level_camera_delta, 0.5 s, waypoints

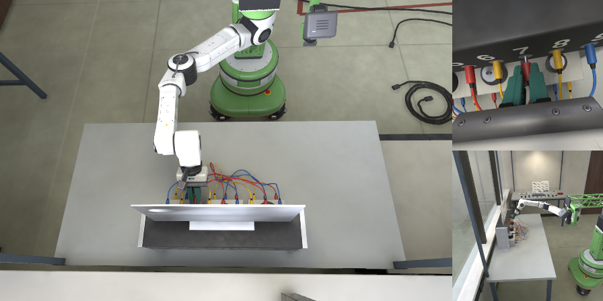R -145 960 229, -1 83 -56, -100 0 1, 12. Base. Camera 1181, -4 92 39, 100 4 0

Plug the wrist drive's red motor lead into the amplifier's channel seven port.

R500501485499500500488 B500500500
